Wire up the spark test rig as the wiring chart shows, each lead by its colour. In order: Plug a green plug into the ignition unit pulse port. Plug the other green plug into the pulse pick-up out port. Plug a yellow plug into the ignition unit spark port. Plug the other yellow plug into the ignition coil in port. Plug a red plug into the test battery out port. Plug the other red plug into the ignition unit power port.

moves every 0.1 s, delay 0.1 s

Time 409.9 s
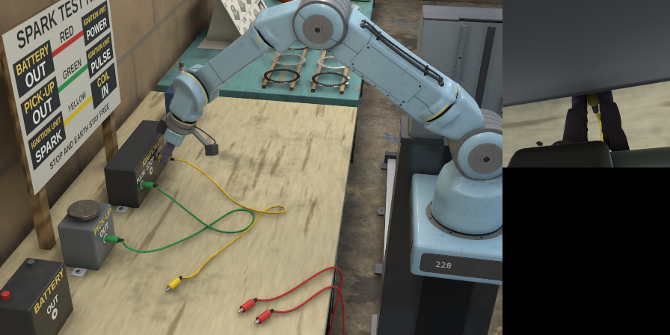C530 R445682571458591509520500598011e530591542

hold
hold
R501500500
hold
R500497498
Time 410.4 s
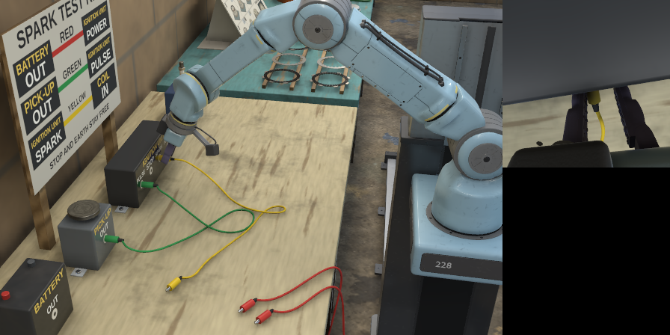C530 R446682570459591508519500598027e530591542

R501492496
R507480494
R515470491500499500500
R522466480500493501500
R524470466500487501500
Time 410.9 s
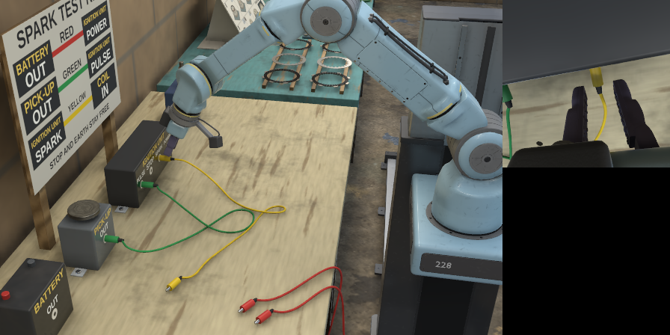C530 R449674568459591508519500598027e534585539

R522479456500483500500
R518487449500481500500
R514493447499481500500
R512497447499481500500
R510500449500481500500
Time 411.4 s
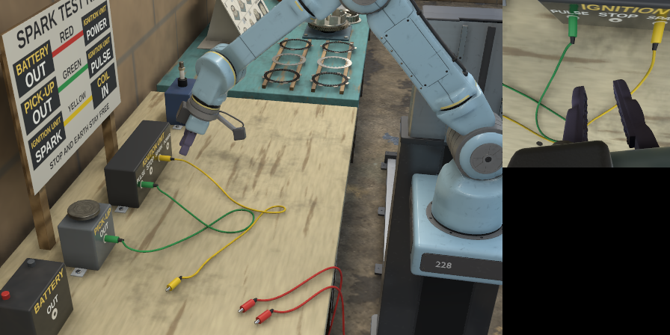C530 R460664544457590495488500599027e548572535

R508501450500480501500
R507503450499480500500
R506504450499481500500
R505506450499481501500
R505507449499481501500
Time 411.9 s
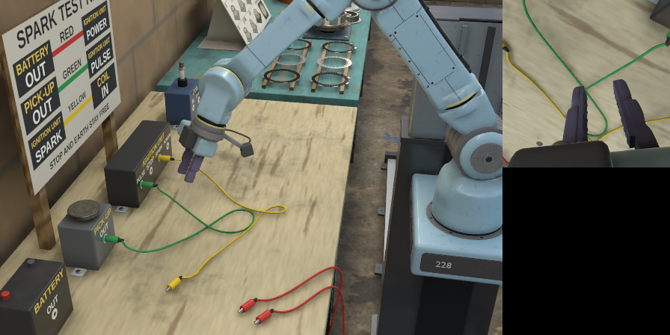C530 R464665516461590480453500589027e549570532

R504510448499481500500
R504512447500481500500
R503518449500481500500
R502522452499483501500
R501525464499486500500
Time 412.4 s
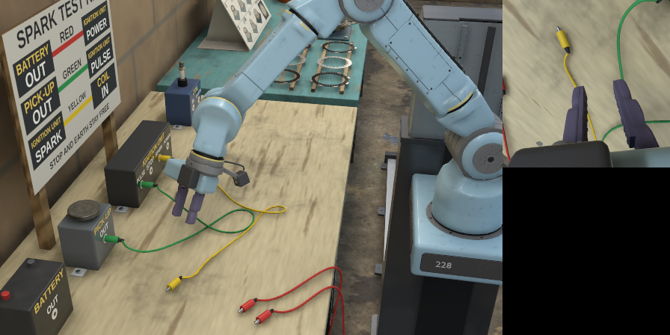C530 R467671488471590467425500566027e542576527

R500524477499490500500
R500515490499495500500
R500505498
hold
hold
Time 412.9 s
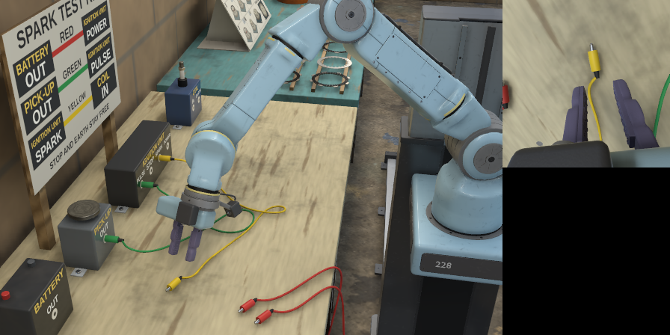C530 R467680477476589462415500553027e535583525

hold
hold
R494505492
R488511485
R489518485
R494521492
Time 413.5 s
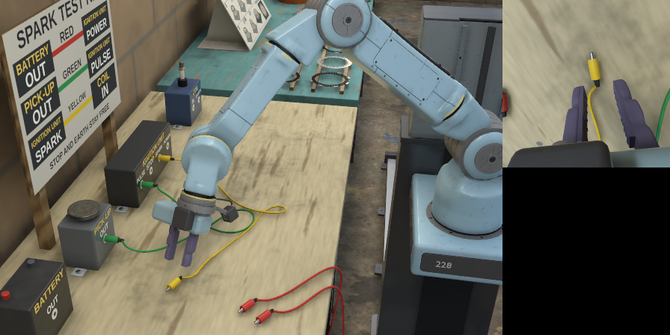C530 R464683473476589462415500553027e533586522

R497519496500500501500
R499515498
R500508500
hold
hold
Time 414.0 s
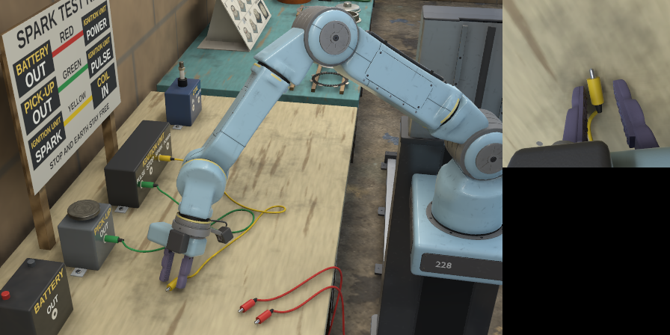C530 R462691471476589462415500553027e528592520

hold
R500500500500500500473
hold
hold
hold
hold
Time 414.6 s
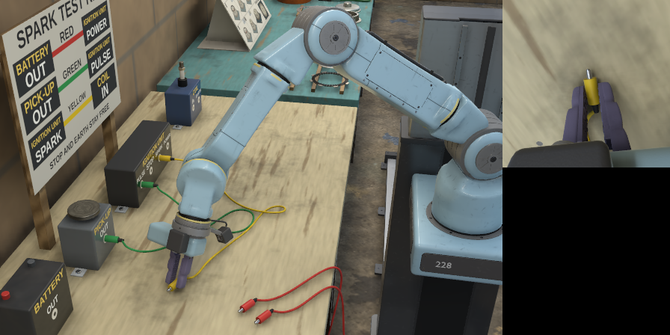C530 R462691471475589462415500553012e528592521

hold
hold
hold
R501486510500501500500
R502473521500502500500
R504469536500505500500
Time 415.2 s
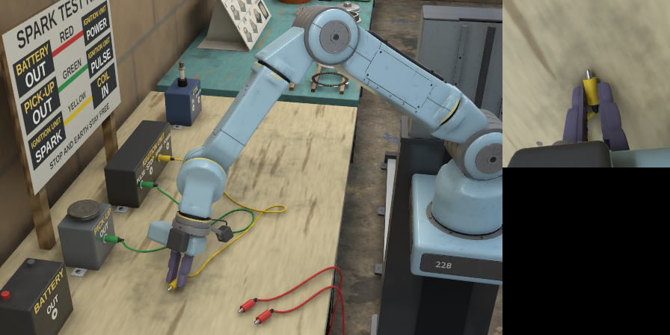C530 R463689472475589462416500554011e529591522

R505475546500508499500
R505480552500510499500
R505483554500510500500
R505487553500510500500
R505488555500511500500
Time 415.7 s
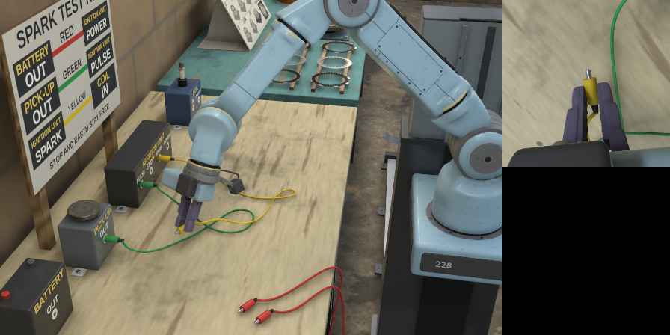C530 R465676497470589466425500566011e539579535

R505490555501512500500
R504491556501512500500
R504492555500512500500
R505493556500512499500
R505494556500513499500
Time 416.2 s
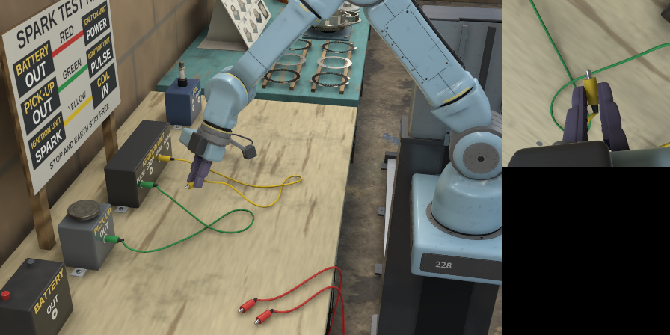C530 R468671527463589474441499581011e548573547

R504495556500513500500e510496514
R504495556500513500500
R504495556501513500500
R504496557501513500500
R504496557500513500500
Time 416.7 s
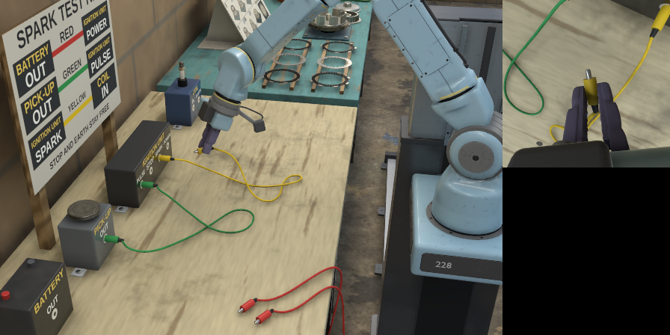C530 R470668558458589483462500593011e554571556

R503497557500513500500
R503497556500512500500
R503498556500512500500
R503499557500512500500
R502500556500512500500
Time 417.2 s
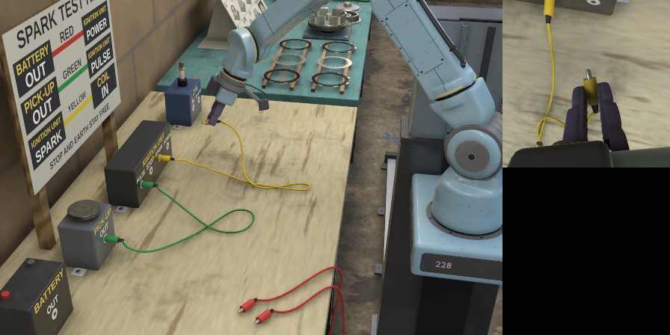C530 R472666589456589494485500599011e555573565

R501500556500512499500
R500500556501512500500
R500502558501511500500
R498503557500510500500
R495504554500510500500
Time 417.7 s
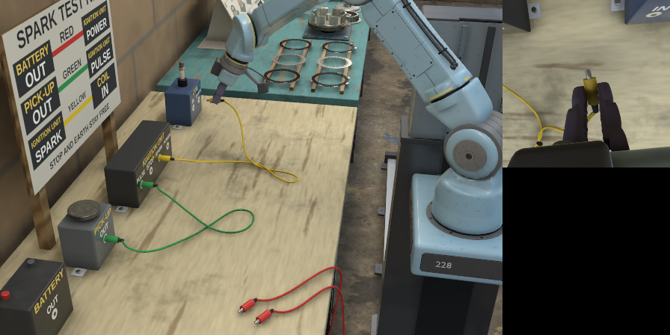C530 R473666620456590504507500600011e552581575

R491506543501508500500
R489508531501506500500
R492506516
hold
hold
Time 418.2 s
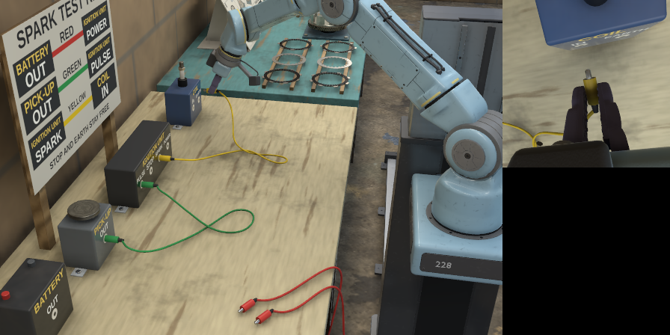C530 R469669640457590509520500598011e546593584

hold
hold
hold
R498513498499501500500
R497525496
R493528496
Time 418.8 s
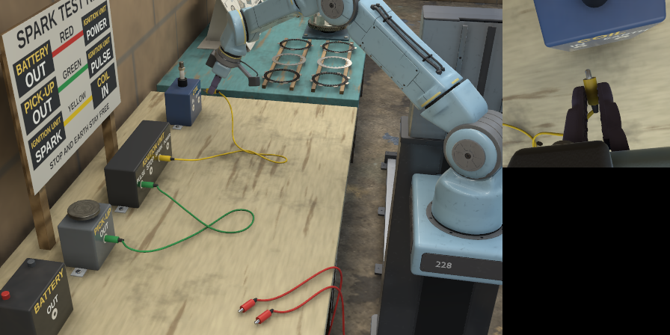C530 R469671640457590509520500598011e546594584

R491522497
R488515499
R487507501
R490502502
R492501502
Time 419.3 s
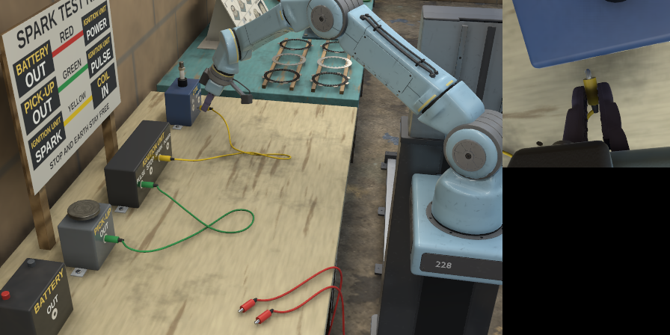C530 R463681639457590509521500598011e541602586

R492500502
R492500501
R490500502
R488500502
R489500502
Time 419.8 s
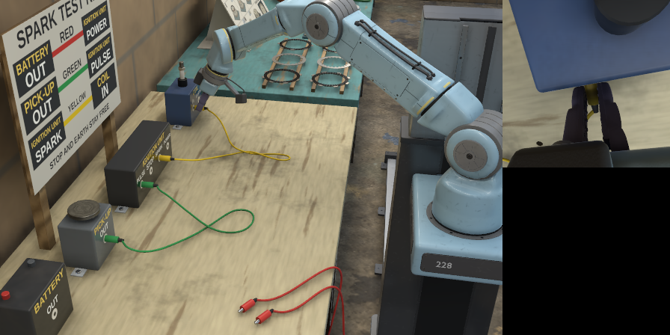C530 R460681640458590508521501598011e538605586

hold
hold
R497500500
R501500500
R502500499
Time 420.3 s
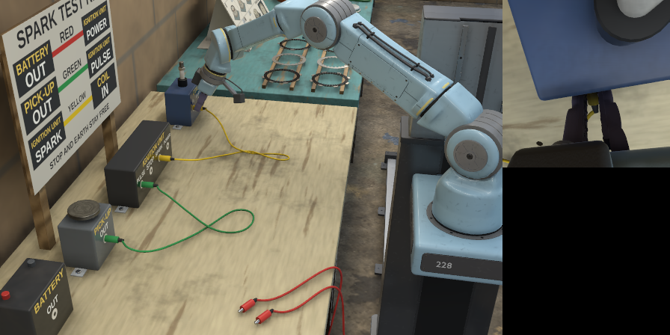C530 R459681640458590509521500598011e538606586

R502499499
hold
hold
R502499499499500500515
hold
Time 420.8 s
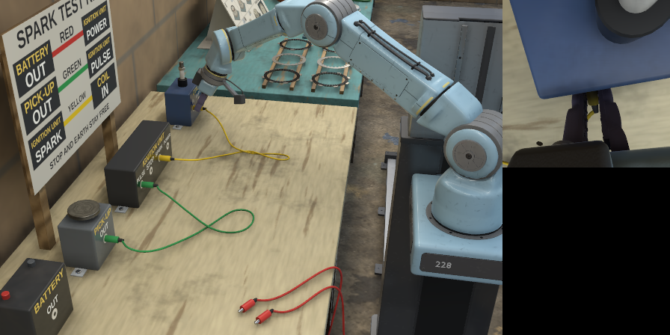C530 R459681640456590509521500598012e538605586

hold
hold
R500499499
R500496497
R503487495
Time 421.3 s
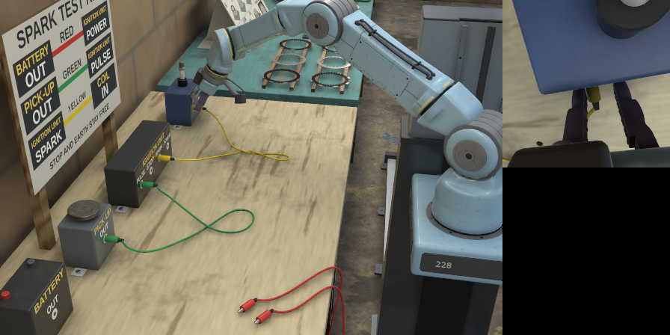C530 R460681640456590508521501598027e539605586

R510475494
R519468486500498500500
R525468475500496500500
R526473464500494500500
R526480458500492500500
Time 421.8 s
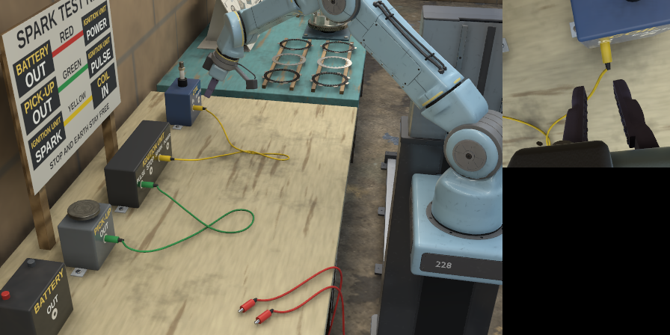C530 R468667631456589507517501599027e546590581

R524487453500490500500
R522491451500489500500
R521493450500489499500
R520495449500489499500
R519497447499488500500
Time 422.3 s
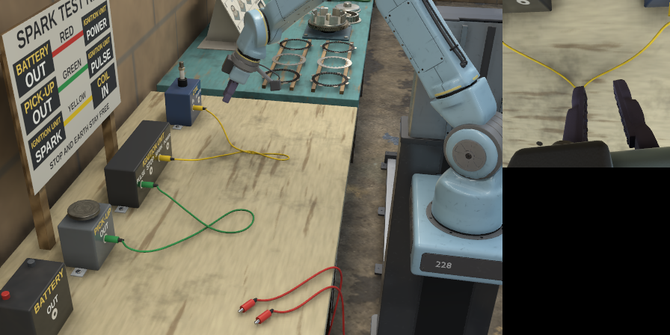C530 R481661605455590499498500600027e560572569

R519498448499488500500
R518498449500488500500
R517499447500488500500
R516501447499488500500
R517501447499488500500
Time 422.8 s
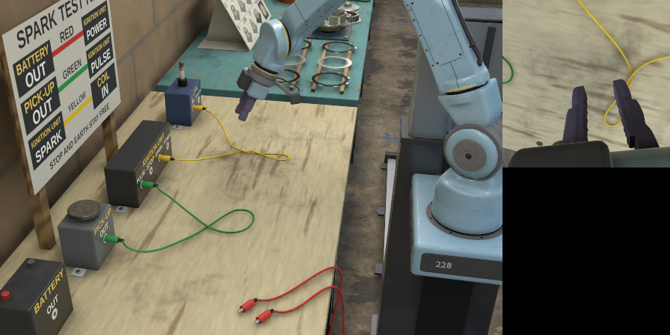C530 R491660576456589489476500597027e570563560

R516501447500488500500
R516502447500488500500
R515504447499488500500
R515504448499488500500
R515505448500488500500
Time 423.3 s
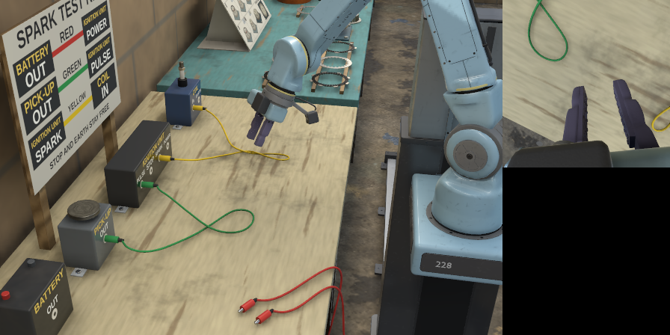C530 R499661547460589479455501589027e576558551

R515507447500488500500
R514508447500489500500
R513510447500489500500
R513512448499490500500
R512516450499490500500
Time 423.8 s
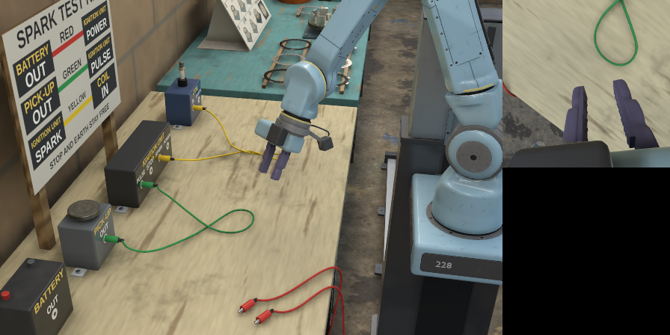C530 R507666519465589472437500578027e576557545

R509519458500491500500
R506522470500494500500
R503518482499496500500
hold
R500501499
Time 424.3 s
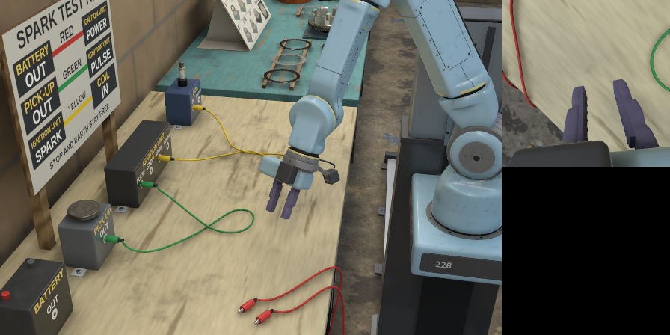C530 R511676502469589467428501570027e564562544

hold
hold
hold
hold
B507500500
B521500500
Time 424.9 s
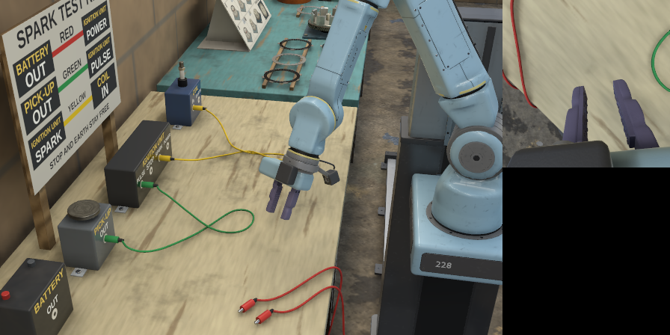C530 R511675502469589467428501570027e563562545

B537500500
B548500500
B555500500
B556500499
B551500499
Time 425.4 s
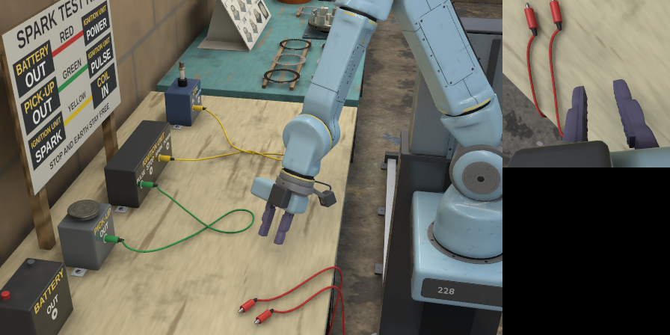C530 R506675479469589467428501570027e560562525

B542500500
B529500500
B514500500
hold
hold
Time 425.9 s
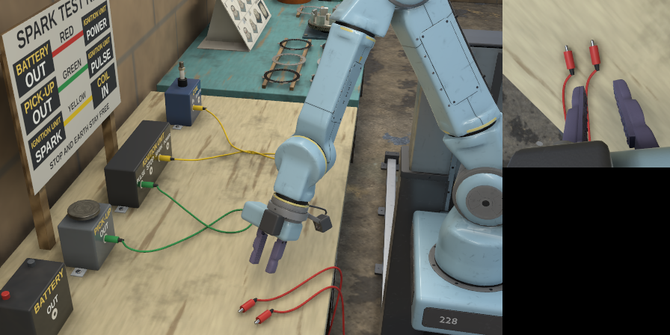C530 R503676462469589467428501570027e556562506

hold
hold
hold
R492510492
R484521485
R482528484501500500500
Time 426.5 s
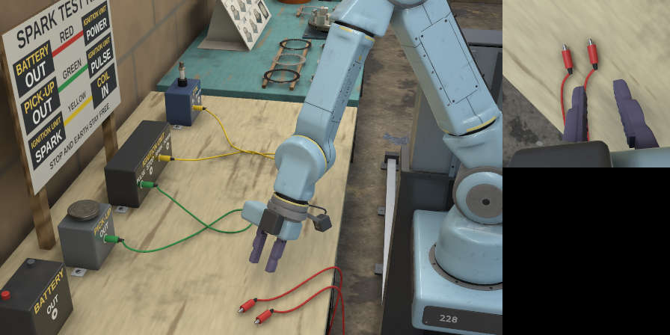C530 R502677462468589467428501570027e553564506

R488529488
R493526493
R496520497
R499510499
hold
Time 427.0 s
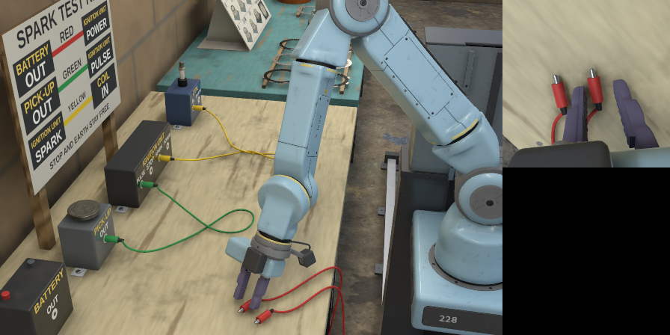C530 R495691456469589467428500570027e537575506

hold
hold
R500500500500500500473
hold
hold
hold
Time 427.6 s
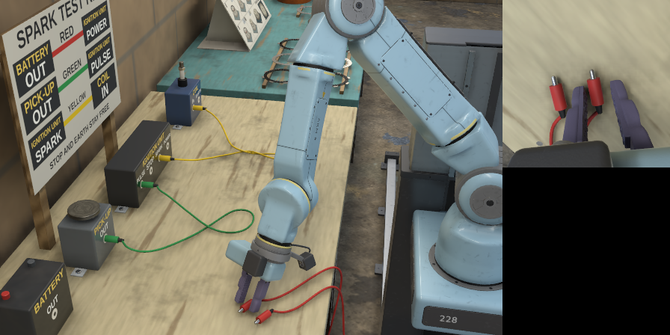C530 R495692456468589467428500570019e536576507

hold
hold
hold
hold
R496484499500504500500
R490468497501507500500
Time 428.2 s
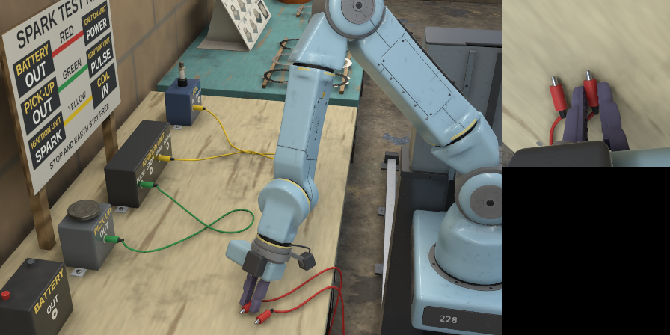C530 R495692456468589467428500570011e536576507

R485468494501509500500
R481476492500510500500
R479479493500511500500
R477480492501511500500e514494459
R473483490501513500500e509499460
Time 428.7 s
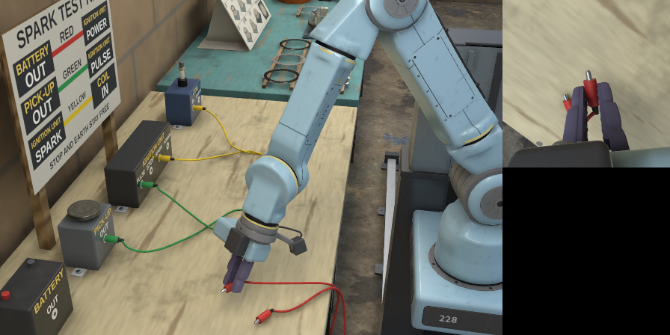C530 R487677453463589473441500581011e548566487

R469486490501514500500e504504462
R466487489500515500500e500508462
R461488488500518500500e497514457
R457490487501519500500e493520454
R456492487501519500500
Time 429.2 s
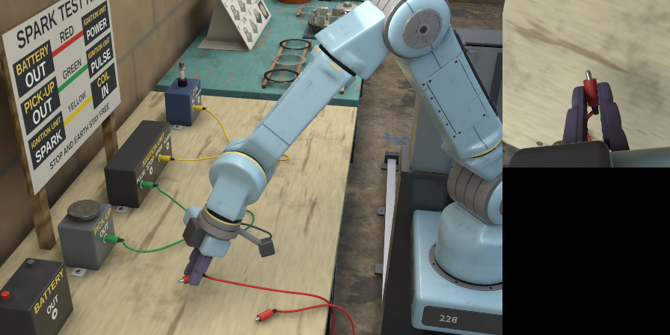C530 R470669447458589484466501594011e550569465

R455495488501519501500
R454497489501519501500
R452500490500519500500
R449504493500519500500
R455508496500516501500
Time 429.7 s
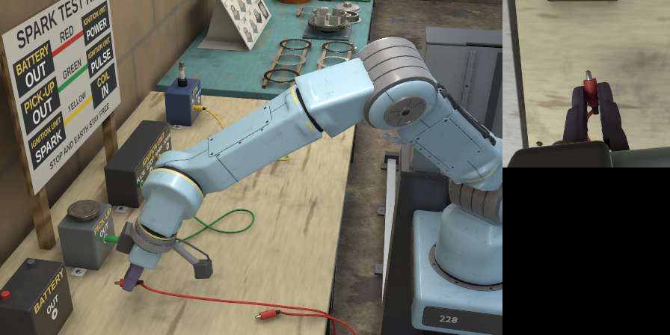C530 R445666441456590501501500600011e541586444

R464509499500512501500
R478506502500507500500
R491503502
hold
R500499500499500501500
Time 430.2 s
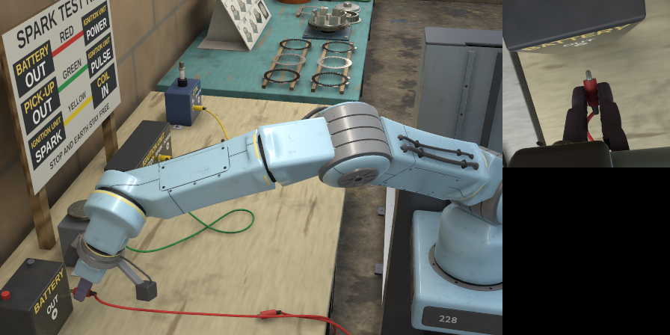C530 R429670440457590510520499598011e529604440

hold
R500500500500500500500
hold
hold
hold
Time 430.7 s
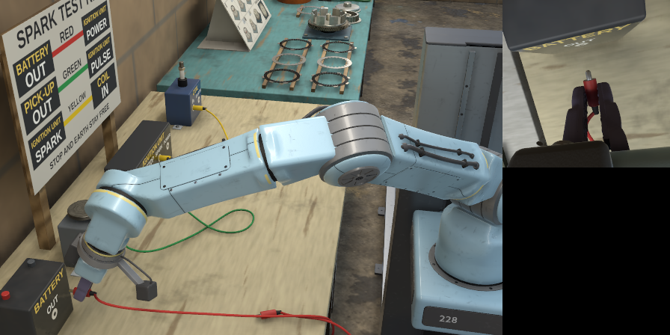C530 R429670440456590509520500598011e530603440

hold
hold
hold
hold
hold
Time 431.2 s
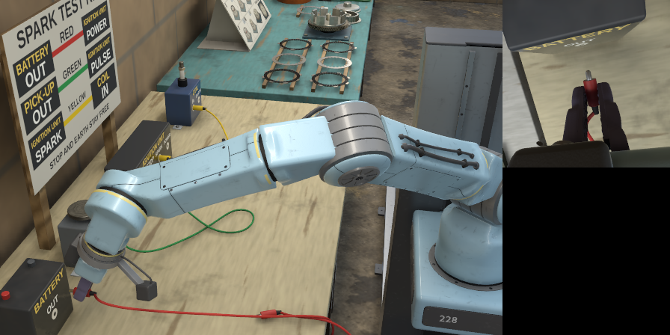C530 R429670440456590509520500598011e530603440

hold
hold
hold
R498512498
R497524497
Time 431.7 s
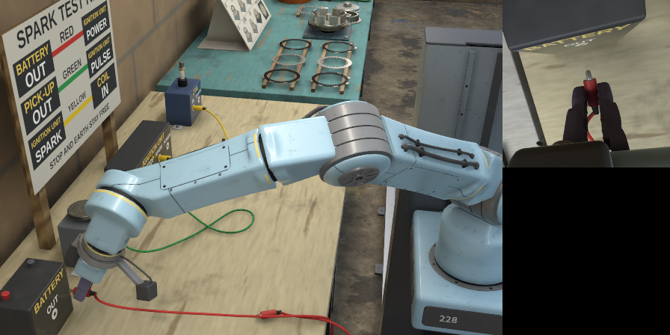C530 R429670440456590509520500598011e530603440

R493528498
R490522500
R488514501
R488507501
R490502502
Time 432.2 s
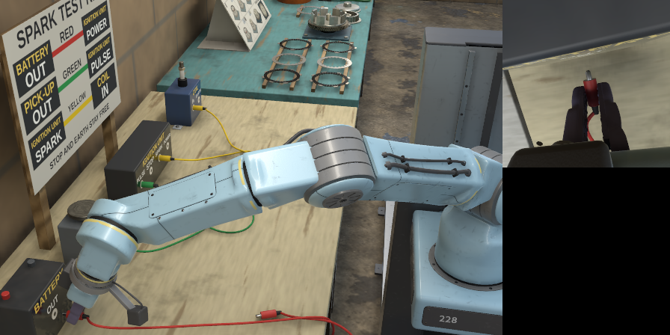C530 R424681439457590509520500598011e525612440

R492501501
R492500501
R492499502
R490499502
R489499502
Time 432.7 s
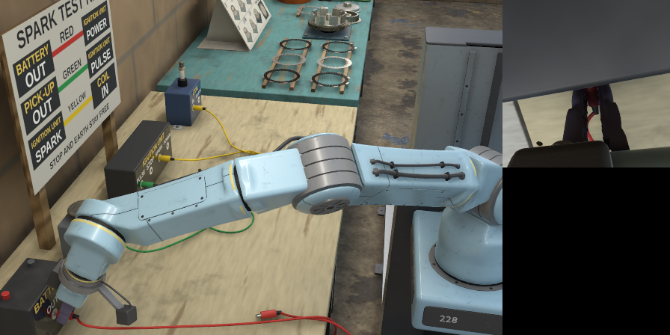C530 R420682440457590509521500598011e521617442

R490499502
hold
hold
R498499500
R501500499
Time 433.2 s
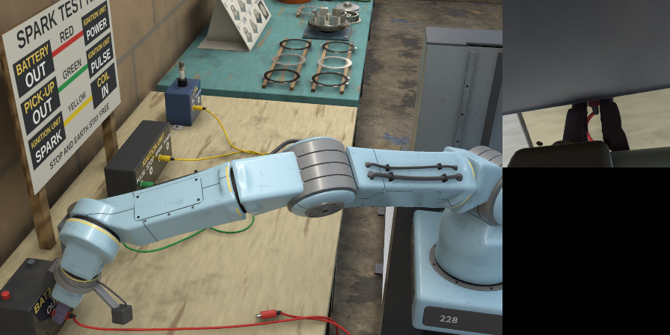C530 R419682441458590509521500598011e519619444

R502500499
hold
R502499500500500500500
hold
hold
hold
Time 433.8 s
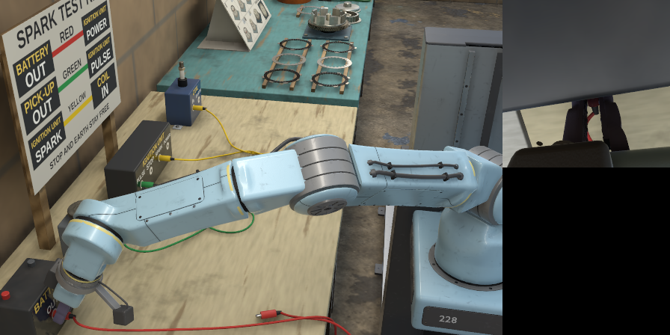C530 R419682441456589509520500598011e520617443

R502499499500500500515
hold
hold
hold
R500501500
R500499499
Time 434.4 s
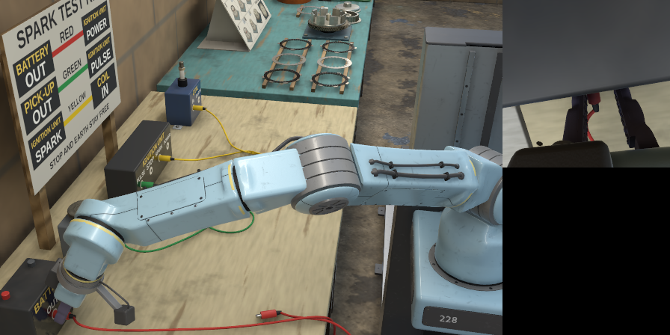C530 R419682440456589509520500598027e520617443

R499496497
R504486496
R512475496
R525468497500499500500
R536469499500497499500
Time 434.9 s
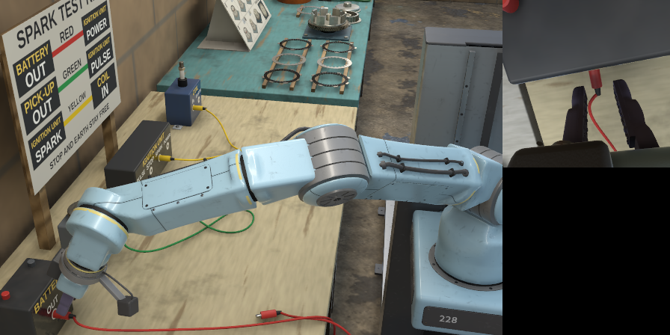C530 R423674439456589509520500598027e523613442

R544475501500495499500
R549482503500494499500e540454497
R551489504500493499500
R551493506500493499500
R552497508500493499500
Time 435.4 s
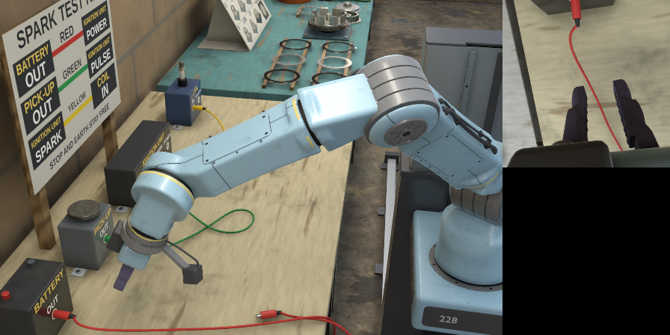C530 R448664440456590504509500600027e543588440

R552499507500493499500
R552501507501493499500
R551502509501493499500
R552504509500493499500
R551506510500493499500
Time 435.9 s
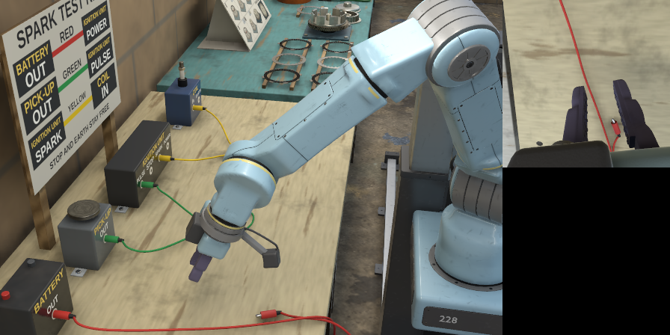C530 R476664444457590498496500600027e561570448

R550509510500493499500
R551512509500493498500
R548516510500493499500
R545521509500494499500
R534524508500495499500
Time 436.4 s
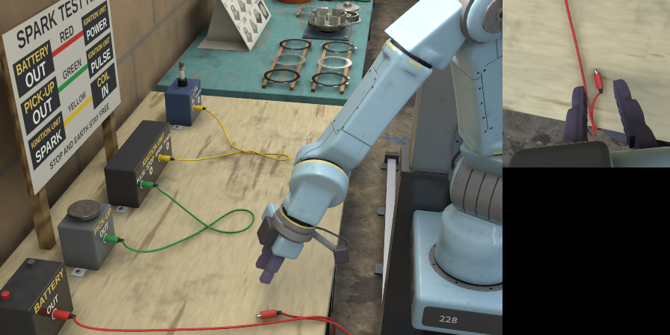C530 R503670450458591493483500598027e572560461

R520526504500496499500
R509520502
R504510500500499499500
hold
hold
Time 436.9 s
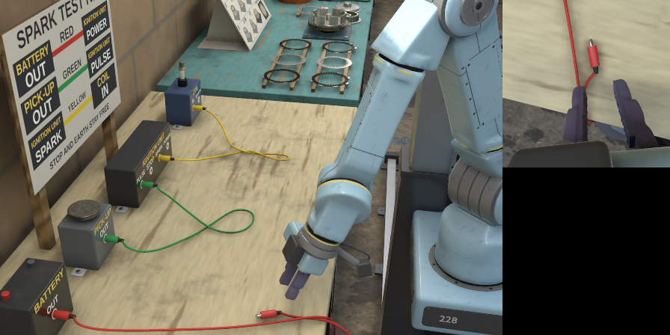C530 R511680451460591491478500597027e565560468

hold
hold
R489506499
R479513498500501501500
R480519498
R487522498500501500500
